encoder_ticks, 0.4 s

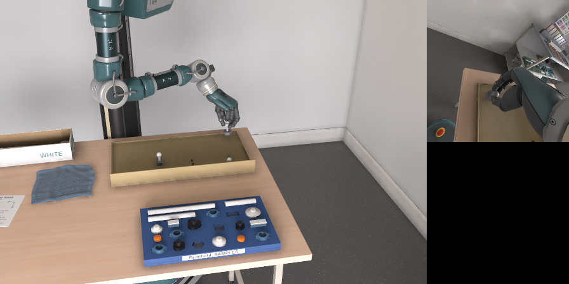R joints -1 10 -65 102 -27 -70 57, 293 127 803, 0 1 -100, 97 24 1, 10, tips 15 33 124, 24 58 125, 6 59 125, -10 40 63, -21 39 57. Torso joints 841. Base. Camera 1059 -1209 1600, -46 74 -49, 85 52 0
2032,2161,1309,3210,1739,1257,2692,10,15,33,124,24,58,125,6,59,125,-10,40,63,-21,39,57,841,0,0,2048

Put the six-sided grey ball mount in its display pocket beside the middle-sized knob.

2037,2259,1386,3342,1815,1199,2676,0,15,40,122,23,54,124,6,54,123,-10,40,58,-20,40,54,841,0,0,2048
